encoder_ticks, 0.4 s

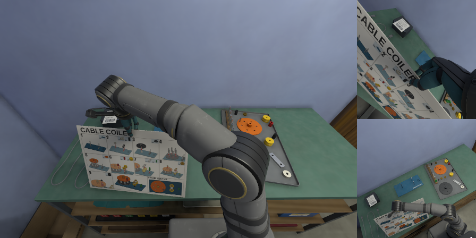R joints -25 18 29 76 -27 76 57, 391 323 269, -26 0 -96, 96 0 -26, 0, tips 13 34 104, 17 44 105, 1 43 104. Torso joints 516. Base. Camera 23 158 675, 74 -1 -67, -2 -100 0
1760,2251,2382,2918,1745,2907,2692,0,13,34,104,17,44,105,1,43,104,516,0,0,2048

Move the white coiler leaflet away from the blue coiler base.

1766,2324,2372,2845,1746,2922,2657,0,16,57,92,16,27,96,4,35,99,516,0,0,2048
